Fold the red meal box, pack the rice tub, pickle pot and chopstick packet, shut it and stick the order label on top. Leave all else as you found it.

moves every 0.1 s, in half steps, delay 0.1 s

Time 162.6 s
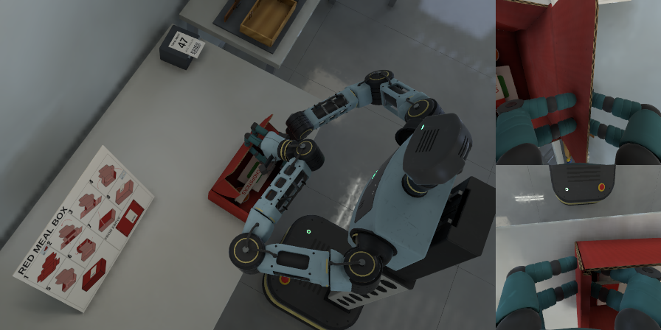C567 R573888418495599491447490416005t519493608i519514608m481514608r481493608e644829458 L537827402431559543450419531007t519514606i519490604m481490604r481511605e534804315

L530534480517500527500m500505498r500493497
L520540487520500534500t500495498m500505499r500493497
Ri500493495m500493495 L510548493522500538500i500503501r500492497
Rt500505497i500492494m500492494r500508495 L501556497523500540500m500501502r500491495
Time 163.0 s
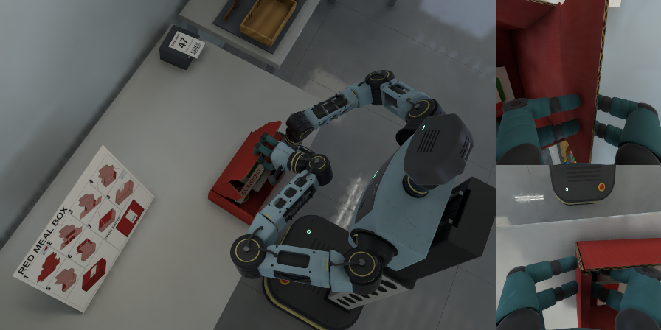C567 R573888418494599492447490416005t519493608i519514608m481514608r481493608e644829458 L541831400424544548462410523000t519511606i519495601m481495601r481511606e535807314

Rt500505496i500491493m500490493r500509493 L494562501524500542500t500496498i500500503m500500503
L486562507524500542500i500499504m500499504r500490493
L479556511522502538500t500496498r500492495
Rt500505497r500508494 L481540510515502528500t500497498i500498504m500498504r500494496
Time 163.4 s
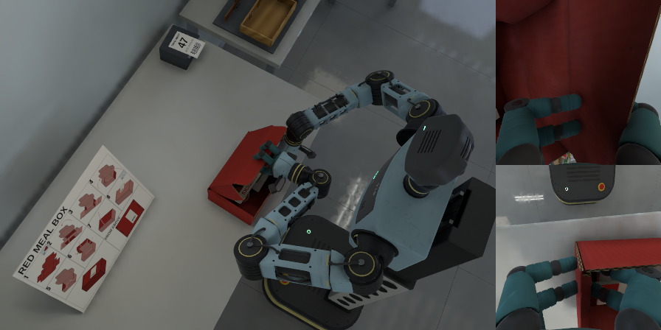C567 R573887418494599491447490416004t519494607i519514608m481514608r481494608e643829458 L541838400417519552483402509001t519512607i519495602m481495601r481511607e537812315

R501502497t500503498i500492495m500493495r500507495 Lt500498499r500496498
R495500498t500501500i500497499m500498499r500502499 L481520508t500499499i500500499m500500499r500498499
R489496497t500499500i500501500m500501500r500499500 L485510506498498501500t500500499i500500498m500500497r500499499
R488492499t500496500i500503500m500504500r500497500 L497496499496498497500t500502499i500498498m500498497r500502499
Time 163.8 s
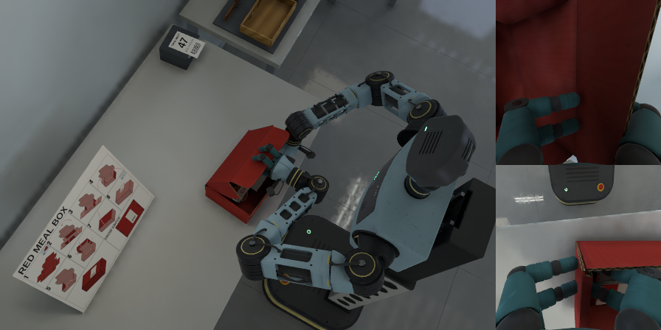C567 R572887417495599491446490416005t519494607i519515608m481514608r481492608e643829457 L540840401416509554492400505004t519514608i519494604m481494604r481513608e538814316

R494488497t500499500i500500499m500501500r500500499 L512484489493498490500t500500499i500499498m500499498r500500499
R501472497t500498499i500501499m500502499r500499499 L528462481488498481500t500501499i500497499m500497499r500501499
R505452502t500493500i500506500m500506500r500493499 L539444475481498472500t500506501i500491502m500492502r500506501
R512434514t500487501i500511502m500508501r500486500 L534438480476498463500t500511504i500484507m500485507r500513504
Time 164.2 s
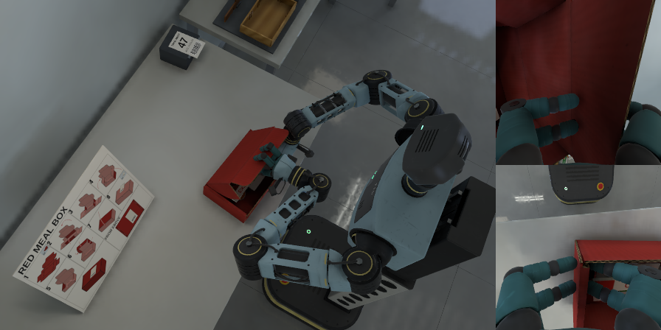C567 R571884418494599491447490416009t519491607i519517608m481516608r481490608e642829458 L542837399417518553484402510007t519516607i519492602m481492601r481515607e537813315

R520426530t500491502i500507501m500503501r500491501 L520442487472500456500t500507502i500488505m500489506r500510502
R535434558t500492501i500504501m500503501r500492501 L498452501470500450500t500508504i500487507m500487508r500514504
R549448585i500499500 L481460512468500447500t500503501i500493503m500492504r500507501
R560462606i500498500 L472466519467500445500t500506505i500492506m500491506r500505504
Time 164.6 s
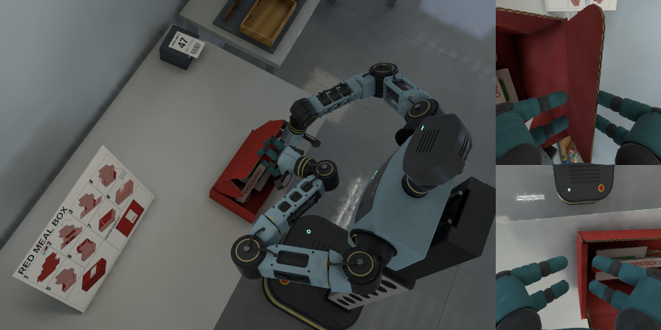C567 R575873424494599492447490416029t519479609i519524609m481522609r481479609e645824462 L544829397425547546460412525032t519526611i519478609m481478609r481526611e536810315

R568470616r500499500 L468468521467500445500t500503503i500495504r500502502
R569472619 L466468522469500444500t500505504i500492505m500492505r500505504e492462524
R569472619 L466470520468502442500t500506504i500491506m500491506r500507505e490442528
R567472619 L463470520468502442500e489426531
